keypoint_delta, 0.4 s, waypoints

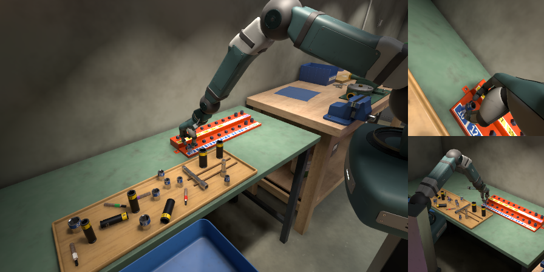R -78 499 818, 2 100 2, -78 1 63, 15, tips 15 26 125, 16 69 125, 7 43 67. Base. Camera 554, -1 49 87, 100 3 0

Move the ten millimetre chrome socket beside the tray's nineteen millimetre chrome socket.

R499501498506500501498500505t500500500i499499500m500500506 B500500500
